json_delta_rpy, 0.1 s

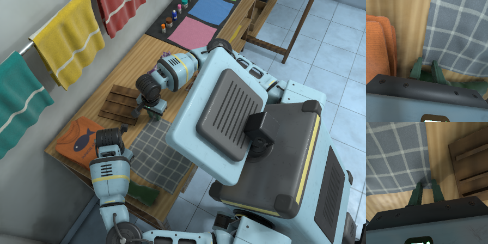R 577 -94 814, 0 0 -100, 100 -4 0, 24. L 598 136 814, 1 -1 -100, -99 11 -1, 25. Base. Camera 217 372 1811, 21 -43 -88, -91 -41 -2

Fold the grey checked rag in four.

{"right": {"position": {"x": -1.4, "y": 0.0, "z": 0.0}, "rotation": {"roll": 0.0, "pitch": 0.2, "yaw": 0.0}, "grip": 0.19}, "left": {"position": {"x": -1.5, "y": -0.2, "z": 0.0}, "rotation": {"roll": -0.1, "pitch": 0.2, "yaw": 0.0}, "grip": 0.20}}
